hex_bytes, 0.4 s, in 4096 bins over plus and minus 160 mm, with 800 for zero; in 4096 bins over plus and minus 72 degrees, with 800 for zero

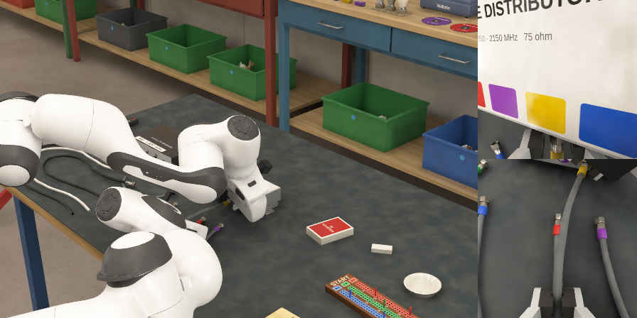R -167 932 1573, 41 60 68, 85 0 -52, 6. L -47 930 1692, -12 88 46, 58 44 -68, 20. Camera 968, -1 44 90, 100 3 0

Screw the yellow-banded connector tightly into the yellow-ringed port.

8057F38068018007FFF477FE7CB81E51B80176EBDC
